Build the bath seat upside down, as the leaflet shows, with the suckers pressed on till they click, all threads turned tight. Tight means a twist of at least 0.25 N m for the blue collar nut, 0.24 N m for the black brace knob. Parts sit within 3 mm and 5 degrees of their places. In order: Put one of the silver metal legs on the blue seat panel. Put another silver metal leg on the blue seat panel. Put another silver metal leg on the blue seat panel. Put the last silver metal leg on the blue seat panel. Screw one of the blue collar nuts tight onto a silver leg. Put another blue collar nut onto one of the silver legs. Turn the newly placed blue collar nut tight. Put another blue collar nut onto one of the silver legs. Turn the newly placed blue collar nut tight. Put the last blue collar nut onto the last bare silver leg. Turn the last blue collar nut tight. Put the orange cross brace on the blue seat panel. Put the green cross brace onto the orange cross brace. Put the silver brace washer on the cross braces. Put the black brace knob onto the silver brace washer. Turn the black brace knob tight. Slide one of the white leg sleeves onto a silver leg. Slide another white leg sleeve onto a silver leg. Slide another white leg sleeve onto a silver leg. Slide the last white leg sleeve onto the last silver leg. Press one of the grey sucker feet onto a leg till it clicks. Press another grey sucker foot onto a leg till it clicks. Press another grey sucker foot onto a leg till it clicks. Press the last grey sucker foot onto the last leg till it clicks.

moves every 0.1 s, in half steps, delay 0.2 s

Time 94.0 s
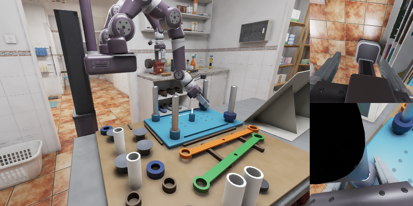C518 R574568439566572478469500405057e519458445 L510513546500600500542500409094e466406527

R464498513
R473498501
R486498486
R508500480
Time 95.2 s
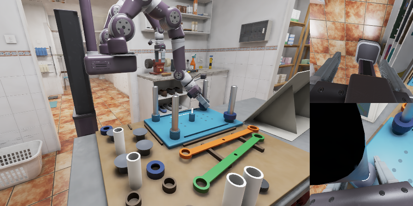C518 R574568439566572478469500405057e519458445 L510513546500600500542500409094e466406527

R464498513
R475498501
R486498486
R506500481
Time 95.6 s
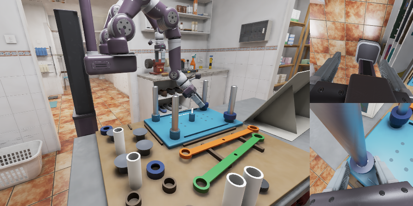C518 R567568441566572478469500405056e517457448 L511513546500600500542500409094e466406527

R524500483
R532500482
R533498486
R521498499
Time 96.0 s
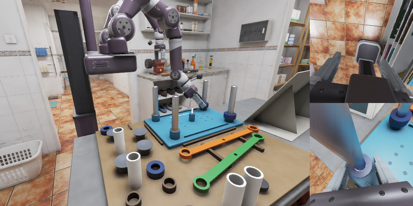C518 R570568439566572479470500405057e518458446 L510513547500600500542500409094e466406527

R509498512
R491498516
R472498517
R466498517
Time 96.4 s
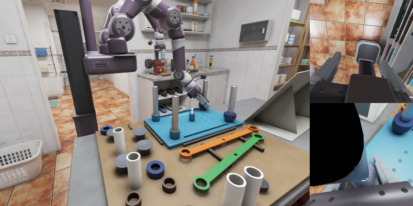C518 R574568439566572478469500405057e519458445 L510513546500600500542500409094e466406527

R464498513
R472498499
R484498485
R506498481
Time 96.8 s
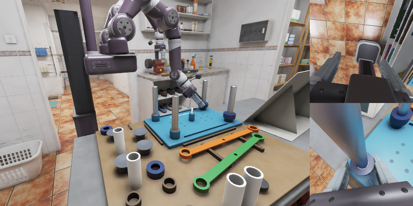C518 R567568441566572479469500405056e517457448 L511513546500600500542500409094e466406527

R523500481
R534500481
R536500483
R526500497
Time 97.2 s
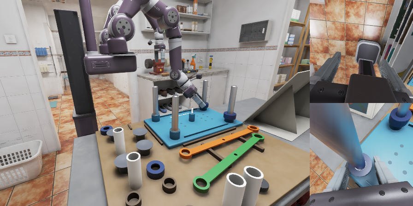C518 R569568439566572480470500405057e517457446 L510513547500600500542500409094e466406527

R514500510
R493500515
R474498516
R462500518
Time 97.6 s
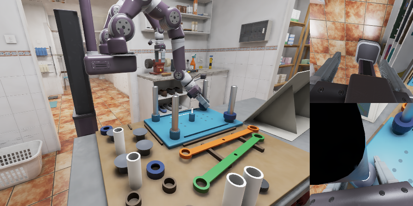C518 R574568439566572479469500405057e519458445 L511513546500600500542500409094e466406527

R460498514
R470498500
R484498485
R501498480
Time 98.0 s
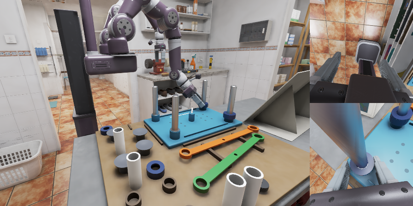C518 R567568441566572479469500405056e517458448 L511513546500600500542500409094e466406527

R515498484
R515498495
R510500503
hold
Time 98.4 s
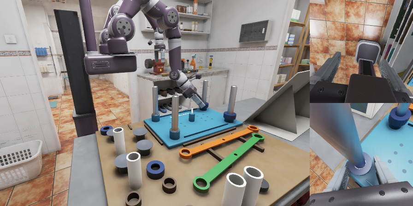C518 R568568439566572479470500405056e517457446 L510513547500600500542500409094e466406527

hold
hold
hold
hold
